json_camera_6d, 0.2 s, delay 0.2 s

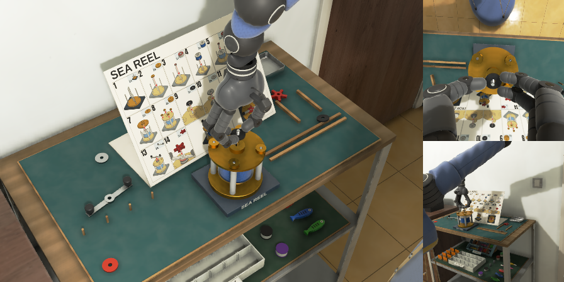R 58 -16 1212, -1 69 72, -82 41 -40, 22, tips 0 -25 159, 15 21 161, -15 18 160. Base. Camera 1039, 1 -69 -72
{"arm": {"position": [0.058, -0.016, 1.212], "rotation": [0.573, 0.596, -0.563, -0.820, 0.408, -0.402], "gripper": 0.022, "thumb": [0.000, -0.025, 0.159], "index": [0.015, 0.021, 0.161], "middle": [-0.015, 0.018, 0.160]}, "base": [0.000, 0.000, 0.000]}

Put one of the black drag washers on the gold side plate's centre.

{"arm": {"position": [0.058, -0.008, 1.220], "rotation": [0.573, 0.597, -0.562, -0.820, 0.408, -0.403], "gripper": 0.007, "thumb": [0.000, -0.020, 0.157], "index": [0.015, 0.016, 0.159], "middle": [-0.015, 0.016, 0.159]}, "base": [0.000, 0.000, 0.000]}
